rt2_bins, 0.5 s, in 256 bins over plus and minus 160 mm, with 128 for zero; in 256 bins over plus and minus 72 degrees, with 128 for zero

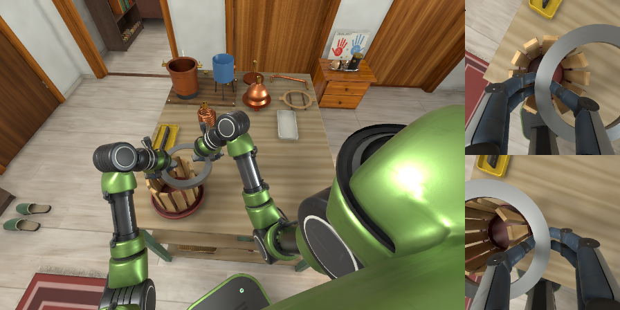R 530 -204 974, 33 -7 -94, -18 -98 1, 14, tips 0 -14 145, 12 16 146, -12 17 146. L 559 -43 976, 33 -6 -94, -19 -98 0, 14, tips 0 15 144, 12 -17 146, -12 -16 146. Base. Head -32 53. Camera 98 -40 1594, 51 -32 -80, -53 -85 0

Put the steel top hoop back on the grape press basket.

0 144 159 128 128 128 138 255 128 128 128 128 128 128 128 128 128 132 159 128 127 128 137 254 128 128 128 128 128 128 128 128 128 128 128 128 128 128
